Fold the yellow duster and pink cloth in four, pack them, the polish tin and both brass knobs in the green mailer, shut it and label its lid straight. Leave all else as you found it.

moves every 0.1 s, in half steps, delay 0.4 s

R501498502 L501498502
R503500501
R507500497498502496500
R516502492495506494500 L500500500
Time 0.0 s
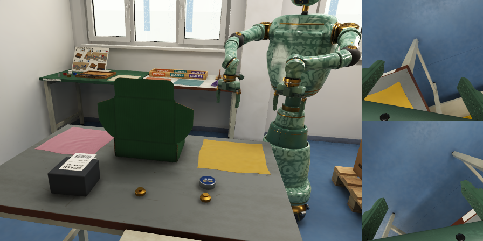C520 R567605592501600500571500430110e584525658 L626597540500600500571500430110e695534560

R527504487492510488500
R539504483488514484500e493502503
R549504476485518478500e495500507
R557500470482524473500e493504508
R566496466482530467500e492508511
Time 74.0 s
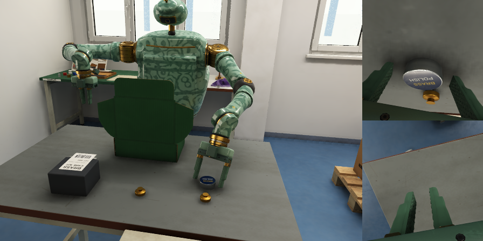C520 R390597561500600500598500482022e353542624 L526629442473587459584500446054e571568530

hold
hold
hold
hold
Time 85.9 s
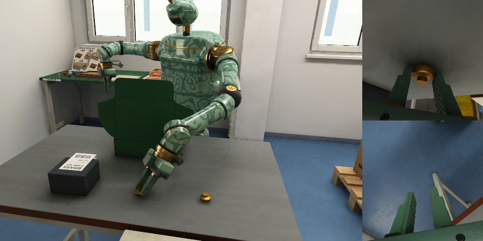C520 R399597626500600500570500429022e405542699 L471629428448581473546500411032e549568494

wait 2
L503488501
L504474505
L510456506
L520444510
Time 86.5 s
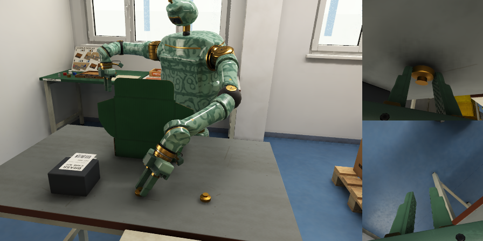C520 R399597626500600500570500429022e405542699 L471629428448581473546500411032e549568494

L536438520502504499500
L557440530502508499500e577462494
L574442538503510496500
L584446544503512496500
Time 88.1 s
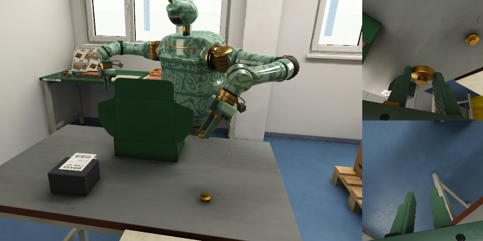C520 R399597626500600500570500429022e405542699 L529586458451586489523501403032e608538511

L497496586505514496500
L468508594504514498500
L446512591504512500500
L430514581504512500500
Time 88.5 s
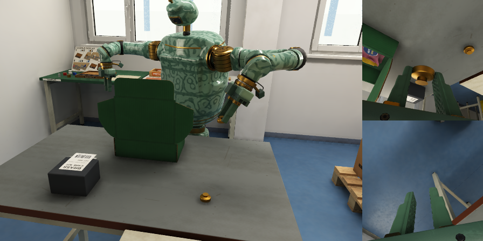C520 R399597626500600500570500429022e405542699 L539579469452588494515502401032e617533523

L416514565504514498500
L405514557504514498500
L402512554504512500500
L405512555504512500500
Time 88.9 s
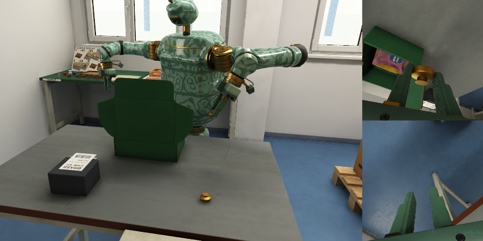C520 R399597626500600500570500429022e405542699 L529582488454589500507504400032e617531523

L404512553504514500500
L405516551503514501500
L410530544502512499500e408548447
L414544537502512499500e408544458
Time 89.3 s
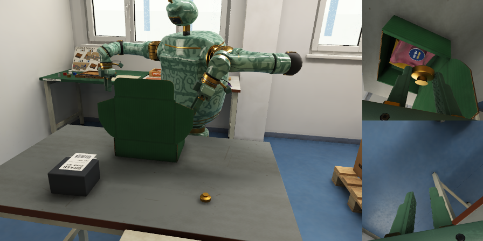C520 R399597626500600500570500429022e405542699 L508585500455589507497507400032e604540508

L418558529503512501500
L425570523503512501500
L426576518503512501500
L428576517503512501500
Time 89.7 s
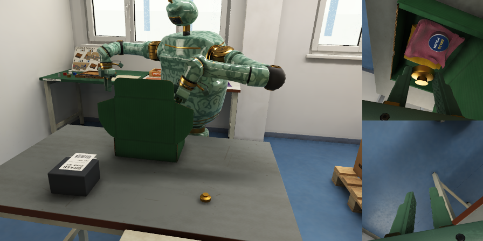C520 R399597626500600500570500429022e405542699 L488592510457589513487509401032e583551496

L435576516503510501500
L446572513503508501500
L468568507501504502500
L487562502
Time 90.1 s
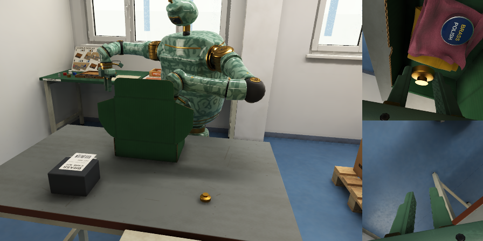C520 R399597626500600500570500429022e405542699 L472608514459589520478512403032e566563493

L499550498
L502536499
L502520499
L502506499500502500516
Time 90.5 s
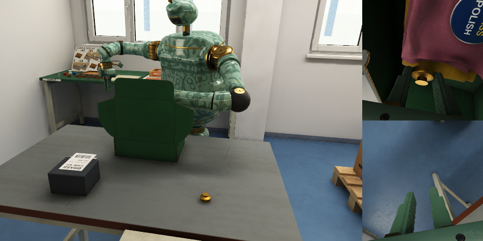C520 R399597626500600500570500429022e405542699 L463622517459588523474513404032e557572496

hold
L502498499
hold
L500496500
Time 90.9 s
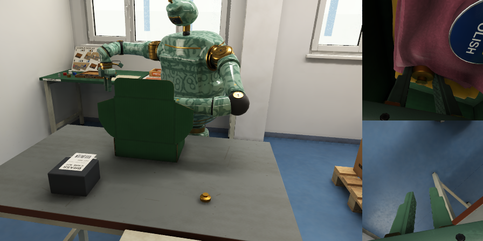C520 R399597626500600500570500429022e405542699 L463627516459588523474513404032e558575497

hold
hold
hold
L502488499
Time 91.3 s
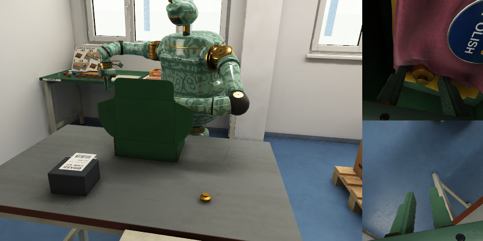C520 R399597626500600500570500429022e405542699 L463627516459588523474513404048e557575497

L503472501
L508450498500498500500
L518434496500496500500
L536424491498494501500
L556422486497492499500
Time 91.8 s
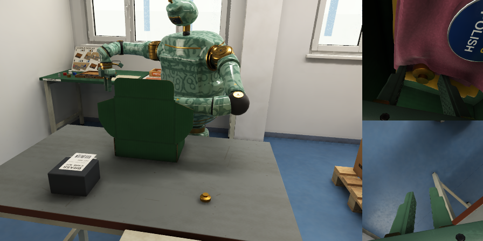C520 R399597626500600500570500429022e405542699 L463625516459588523474513404048e558573496

L570422484497490499500
L574422484497488499500
L578424482497488499500
L579428479499486498505
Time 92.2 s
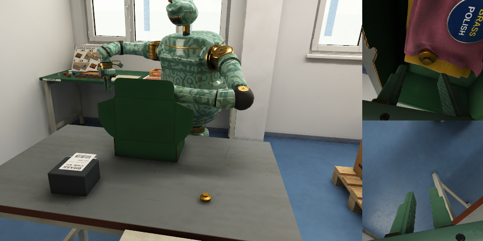C520 R399597626500600500570500429022e405542699 L469611515458588520477511403048e565564493

L581444474500482496500
L585462470501476493506
L589480463504470489500
L592494460505468487505
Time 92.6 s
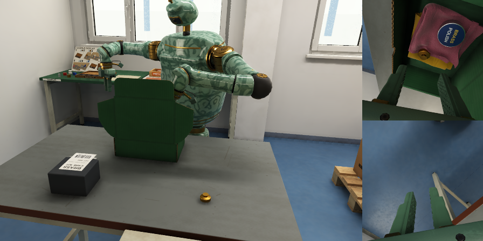C520 R399597626500600500570500429022e405542699 L485594511457589514486509401050e583552496

L588502453505466487500
L582504445505464487500
L569508431503464488500
L556512419501464488500
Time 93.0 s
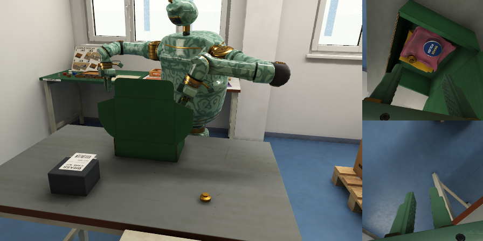C520 R399597626500600500570500429022e405542699 L504587504459591507506511401064e600543504

L546516411501464488500
L542516408501462488500
L535518407500462491500
L525520405498464492500
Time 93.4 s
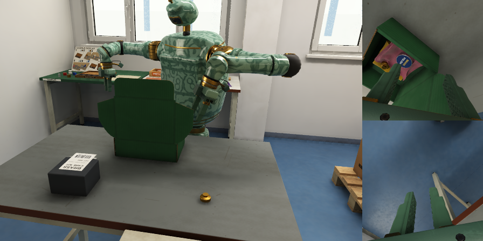C520 R399597626500600500570500429022e405542699 L520589491467594500533512406064e608538511

L512524405497464493500
L500526404497462493500
L493530403495462494500
L489536405495462494500
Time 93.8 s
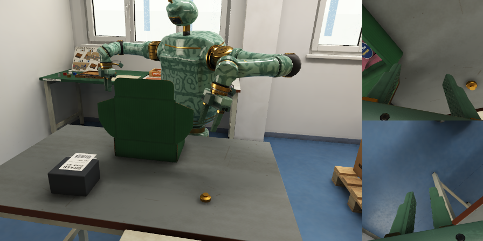C520 R399597626500600500570500429022e405542699 L528592471474596493558510419064e605540508

L485542409494462496500e439528465
L482544413492462497500
L480540418492466497500
L481538429494470496500
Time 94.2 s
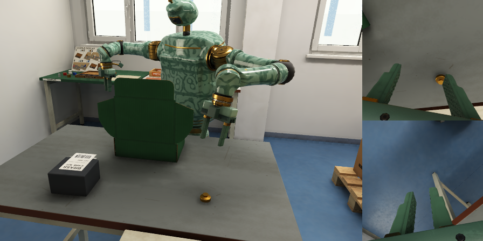C520 R399597626500600500570500429022e405542699 L528598450482597485579505438064e594548501

L487524451495480498500
L492512475495488498500
L496504491
L498500496
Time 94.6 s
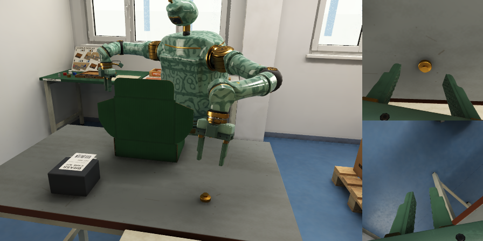C520 R399597626500600500570500429022e405542699 L525608432489597479592502461064e580553495

hold
hold
hold
hold
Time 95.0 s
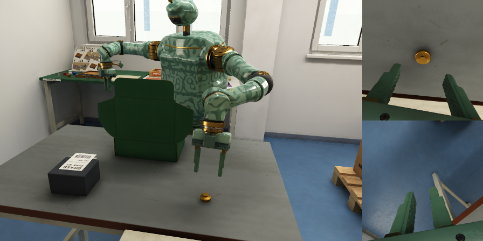C520 R399597626500600500570500429022e405542699 L524610427492597476595500469064e576554494

L499510498
L498524496
L497544490
L496558487
L498560487
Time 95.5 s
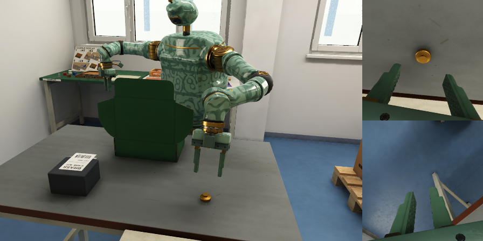C520 R399597626500600500570500429022e405542699 L524611426492597476595500469064e576555494

L497552490
L498540492
L498530492
L498518496
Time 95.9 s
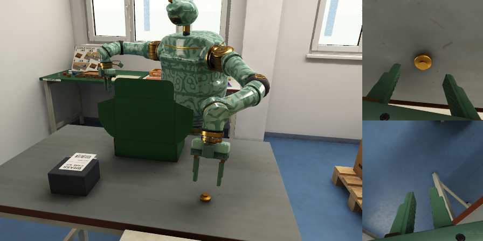C520 R399597626500600500570500429022e405542699 L523623424492597476595500469064e572559493

hold
hold
hold
hold
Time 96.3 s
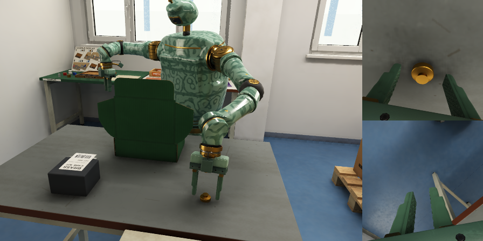C520 R399597626500600500570500429022e405542699 L522630422492597476595500469064e568563493

L500500500500500500460
L500500500500500500460
L500498500500500500460
L500498500500500500490
L501498502500500500490
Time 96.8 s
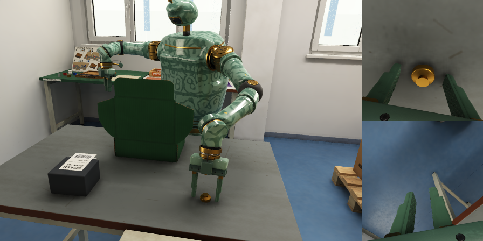C520 R399597626500600500570500429022e405542699 L522630422492597476595500469049e568563494

L501498502500500500490
hold
hold
hold
hold
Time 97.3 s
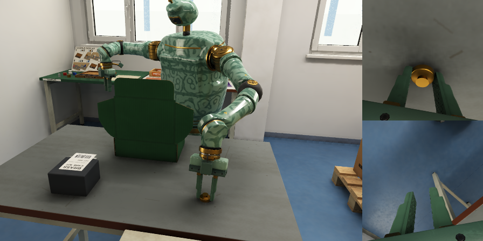C520 R399597626500600500570500429022e405542699 L522630422492597476595500469032e568563493

L501488502
L501476502
L503456505
L506440513
L514436533
L522440554
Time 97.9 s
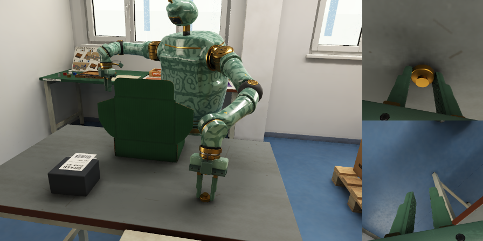C520 R399597626500600500570500429022e405542699 L522628422493597476595500469032e569562493

L530446575503500501500
L536448587
L537450593
L537450595504502500500
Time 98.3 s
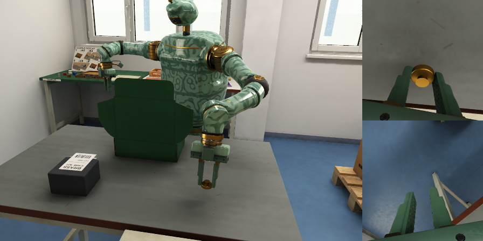C520 R399597626500600500570500429022e405542699 L524616427493597475595499469032e579556495

L533450595
L526452594504500498500
L510452598504500498500
L493452599504500500500
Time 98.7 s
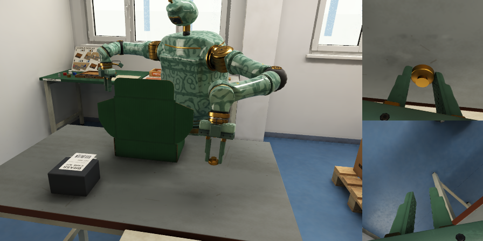C520 R399597626500600500570500429022e405542699 L533604448492597476595500468032e597547502

L480456596504500500500
L469464591
L447482579504500498500
L429500568
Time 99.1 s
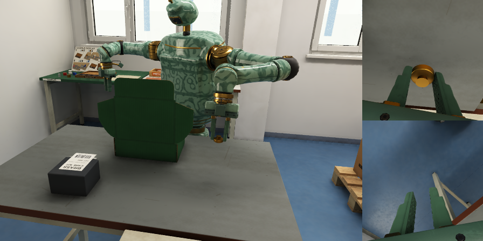C520 R399597626500600500570500429022e405542699 L536595466493597477595500468032e606539509

L414518557e422542445
L407526552503502501500
L404526549
L406528548502500499500
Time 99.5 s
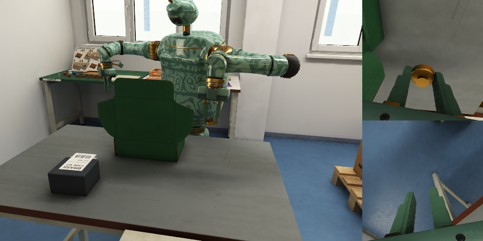C520 R399597626500600500570500429022e405542699 L527589484493597478595499468032e600543504

L405532542
L405536537
L406542526501502502500
L407546514503502501500
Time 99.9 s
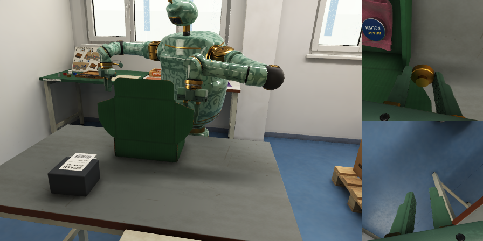C520 R399597626500600500570500429022e405542699 L504595496494598480595499468032e578552494

L406552508
L407554505
L415554504
L432556502e442548526
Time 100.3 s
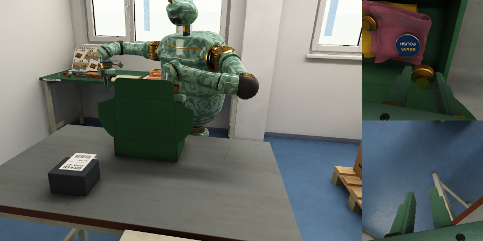C520 R399597626500600500570500429022e405542699 L486603502494598480595499467032e555560491

L456558501
L479556499
L495546498
L502536499
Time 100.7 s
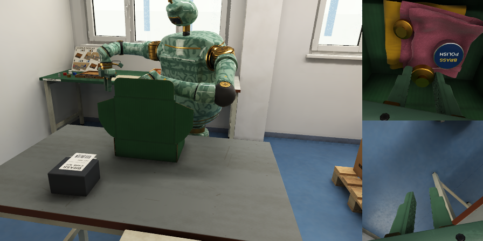C520 R399597626500600500570500429022e405542699 L467615503495598481595499467032e538569496

L502520499
L502506499500500500516
hold
L502498499
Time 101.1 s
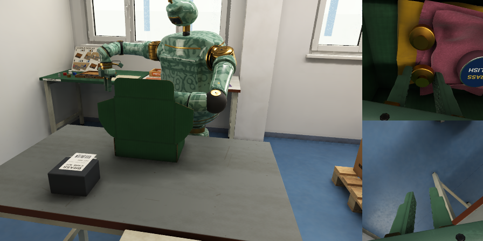C520 R399597626500600500570500429022e405542699 L462626503494598481594499467032e536575499

hold
L500496500
hold
hold
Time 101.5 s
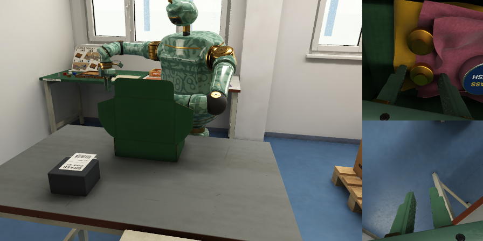C520 R399597626500600500570500429022e405542699 L462628503494598481594499467048e537576499

hold
R498498492497496499504 L503488501
R496494482495490498518 L503472501
R491490467493480495500 L511452499
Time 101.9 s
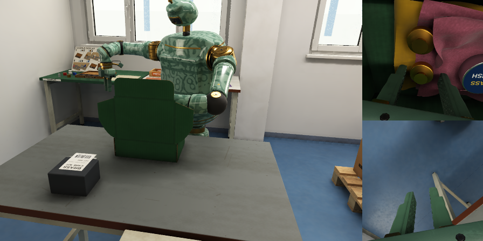C520 R399597626500600500570500429022e405542699 L462627503494598481594499467048e536575499

R487488455489472492510 L521440498
R485488447486468489500 L546436498
R485488445484468490500 L571438499
R488488452487472491500 L588440497
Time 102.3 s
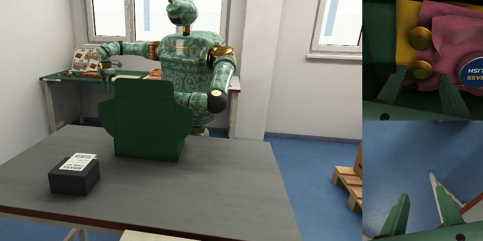C520 R398596622502600497575496434040e403542696 L463622503494598481594499467048e537572497

R490490465490478494500 L594444497500500500500
R494492478494488496500 L587448496500502500500
R498496492 L569452495501508497500
R499498498498500501500 L536462491503518496500
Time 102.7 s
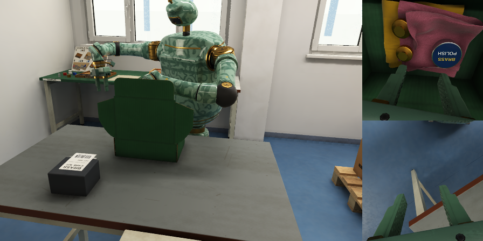C520 R394594611512599488588484454050e399543689 L477608503493598481594500467048e549563492

L505472488505524496503
L491482491505524497500e494504501
R501500502 L488488493504518498500
L492494497502510499500
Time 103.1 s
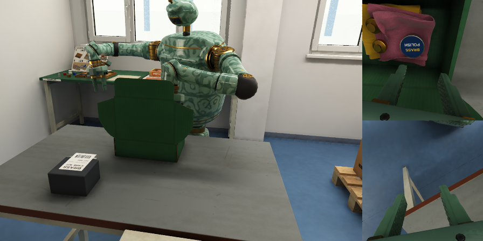C520 R393593608514598486590481460050e398544687 L490598501492598482591500458049e563556491

hold
hold
hold
B500499503
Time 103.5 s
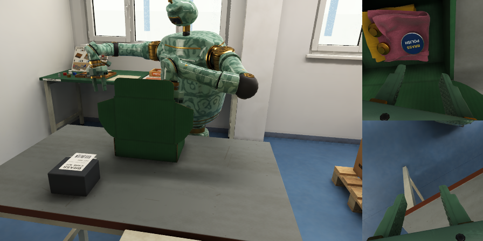C520 R393593608514598486590482460050e398544687 L488596500492599485586500448051e562556491

B500495512
B499489526
B499483540
B499479551
B499475560
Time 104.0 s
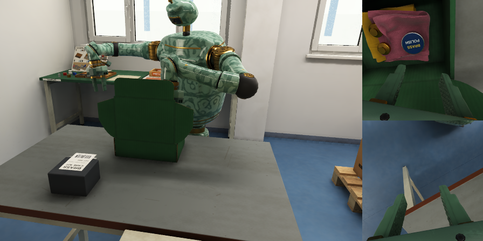C520 R393593607514598486590482461050e397544686 L490596500492599485586500450051e563556492

B499472568
B499470573
B499469575
B499470575
